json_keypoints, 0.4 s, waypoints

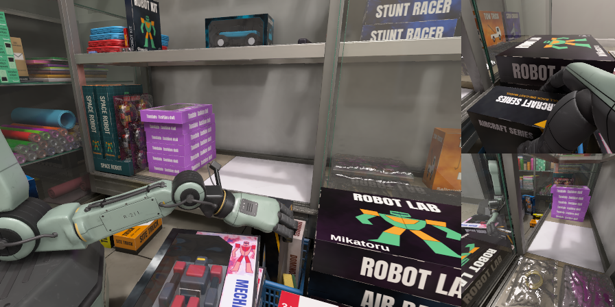R 708 -87 236, 56 34 -76, 67 -72 17, 70, tips 19 9 149, 27 99 150, 5 98 150, -16 96 145. Camera 368 -598 613, 38 88 -29, 92 -40 0
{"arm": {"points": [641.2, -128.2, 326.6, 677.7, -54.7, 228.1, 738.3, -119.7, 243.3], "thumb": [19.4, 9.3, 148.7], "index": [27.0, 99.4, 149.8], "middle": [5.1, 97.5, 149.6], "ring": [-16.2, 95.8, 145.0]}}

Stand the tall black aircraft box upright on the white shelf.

{"arm": {"points": [641.9, -127.6, 475.5, 683.3, -59.2, 378.3, 734.3, -113.8, 391.1], "thumb": [19.8, 26.8, 147.8], "index": [27.0, 89.3, 149.1], "middle": [5.3, 91.7, 148.8], "ring": [-16.1, 93.5, 144.7]}}
